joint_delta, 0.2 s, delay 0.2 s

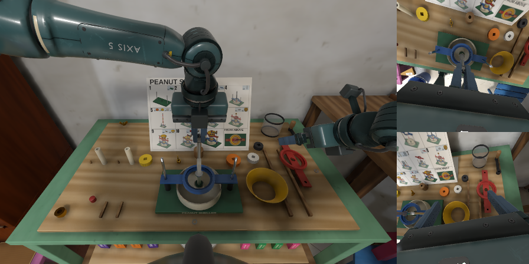R joints 92 81 -92 132 -120 59 49, 461 -285 235, 67 13 -73, 19 -98 0, 110. L joints 118 13 -107 97 -72 76 79, 436 -2 262, 14 0 -99, 1 -100 0, 7. Torso joints 371. Base. Head 0 40. Camera 115 0 548, 77 0 -64, 0 -100 0

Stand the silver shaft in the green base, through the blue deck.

L495500496503495495502498 B500500500 E500500
